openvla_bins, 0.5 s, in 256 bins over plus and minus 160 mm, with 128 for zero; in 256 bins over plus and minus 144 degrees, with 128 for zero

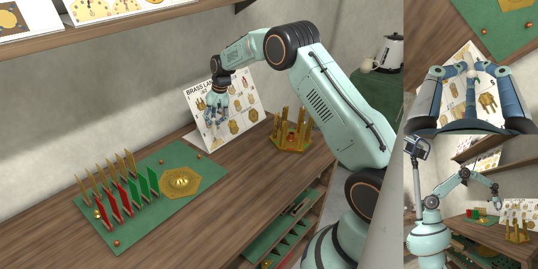R 50 -57 1147, -11 75 65, -88 -37 28, 16, tips 0 -16 146, 14 8 146, -15 9 146. Base. Camera 1587, -5 -82 -57

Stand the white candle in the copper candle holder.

216 100 128 127 119 120 3 128 128 128 128 128 128 128 128 128 128 128 128
